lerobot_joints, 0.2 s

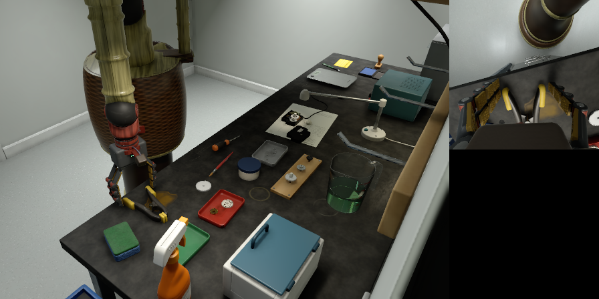R joints 0 31 37 109 3 3 146, 441 4 879, 0 0 -100, -53 85 0, 106. Torso joints 400. Camera 1270 143 1589, -81 13 -57, 15 99 1
{"j1.pos": -0.4, "j2.pos": 31.1, "j3.pos": 36.7, "j4.pos": 108.6, "j5.pos": 2.6, "j6.pos": 3.2, "j7.pos": 145.7, "grip.pos": 80, "t1.pos": 399.8}

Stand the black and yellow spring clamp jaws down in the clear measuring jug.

{"j1.pos": -0.4, "j2.pos": 31.3, "j3.pos": 36.6, "j4.pos": 108.6, "j5.pos": 2.1, "j6.pos": 3.2, "j7.pos": 146.2, "grip.pos": 61, "t1.pos": 399.8}
